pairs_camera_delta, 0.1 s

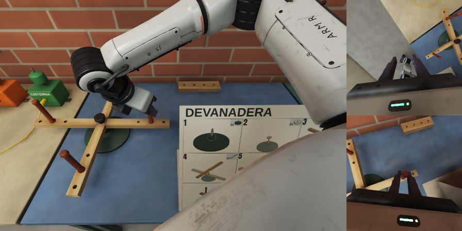R -78 -14 515, 24 25 94, 88 35 -32, 22. L -443 93 129, 0 67 75, 45 -67 59, 54. Base. Head -31 48. Camera 502, 0 -67 -74

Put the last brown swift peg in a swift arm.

R: position x=+0 y=+0 z=+0 rotation rx=+0.1 ry=+0.0 rz=+0.0 grip=+21 | base forward=+0 left=+0 turn_left=+0.0
